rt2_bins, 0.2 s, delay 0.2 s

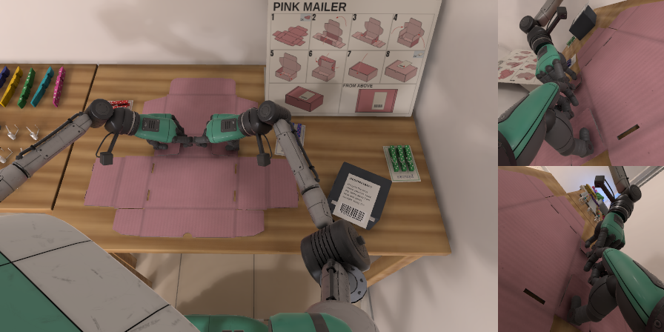R 598 -48 12, 18 25 -95, -4 97 24, 31, tips 17 14 107, 16 78 107, 6 44 75, -10 41 66, -21 39 60. L 599 56 10, 18 -23 -96, 4 97 -23, 27, tips 16 -18 106, 16 -76 108, 6 -44 75, -10 -41 66, -21 -39 60. Base. Camera 110 -143 781, 49 0 -87, 0 -100 0

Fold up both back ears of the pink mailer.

0 114 124 139 128 133 128 166 128 128 128 128 128 128 128 128 128 128 128 128 128 128 128 114 131 139 128 132 129 167 128 129 129 128 128 128 128 128 128 128 128 128 128 128 128 128 128 128
